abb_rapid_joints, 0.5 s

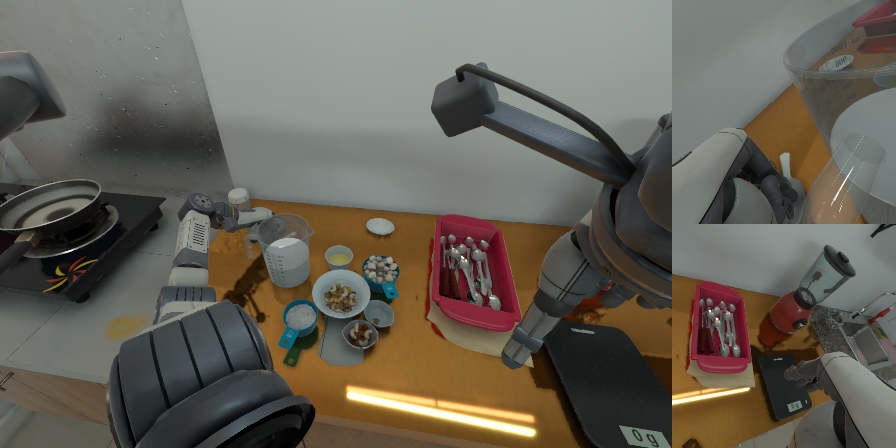R joints 126 8 -77 111 -87 102 -77, 318 63 329, 0 0 -100, 100 0 0, 96, tips 15 -12 123, 21 106 124, 4 106 125, -13 107 122, -28 104 102. L joints -8 46 66 56 73 -78 -55, 280 613 14, 25 -18 -95, -95 -23 -21, 0, tips 22 -44 81, 17 -47 124, 6 -44 74, -10 -40 67, -22 -38 60. Torso joints 558. Camera 91 68 539, 46 61 -64, 80 -60 0
T_ROB_R: MoveAbsJ [126.0,8.2,-77.3,110.6,-86.5,102.0,-77.5], vmax, fine, tool0;
T_ROB_R: g_MoveTo 96.0;
T_ROB_R: Set_thumb [14.9,-12.0,123.1];
T_ROB_R: Set_index [21.1,105.6,124.2];
T_ROB_R: Set_middle [3.9,106.3,125.3];
T_ROB_R: Set_ring [-12.6,106.7,121.6];
T_ROB_R: Set_little [-28.2,104.3,102.2];
T_ROB_L: MoveAbsJ [-8.3,46.2,65.7,55.8,73.0,-78.1,-55.1], vmax, fine, tool0;
T_ROB_L: g_MoveTo 0.0;
T_ROB_L: Set_thumb [21.6,-43.8,80.5];
T_ROB_L: Set_index [17.5,-46.8,124.2];
T_ROB_L: Set_middle [6.1,-43.5,74.5];
T_ROB_L: Set_ring [-9.6,-40.1,66.6];
T_ROB_L: Set_little [-22.1,-38.5,59.8];
Set_torso [558.2];

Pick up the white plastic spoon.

T_ROB_R: MoveAbsJ [126.1,8.2,-77.3,110.5,-86.5,102.0,-77.5], vmax, fine, tool0;
T_ROB_L: MoveAbsJ [-8.6,47.0,66.3,53.8,73.7,-79.1,-57.2], vmax, fine, tool0;
T_ROB_L: Set_thumb [21.4,-43.5,80.7];
T_ROB_L: Set_index [16.5,-48.9,125.2];
T_ROB_L: Set_middle [6.3,-43.3,74.5];
T_ROB_L: Set_ring [-9.7,-40.1,66.5];
T_ROB_L: Set_little [-22.0,-38.5,59.7];
